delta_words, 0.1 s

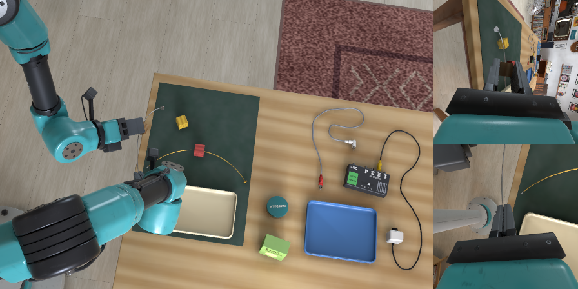R -107 1351 442, -30 72 62, 95 17 26, 0. L -121 1323 574, 80 44 41, 56 -80 -23, 24. Camera 2142, 6 93 37, 100 -6 0

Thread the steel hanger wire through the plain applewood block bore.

R right 12 up 3 near 27 tipnear 3 ccw 7 tipright 6 open 3 L right 0 close 24
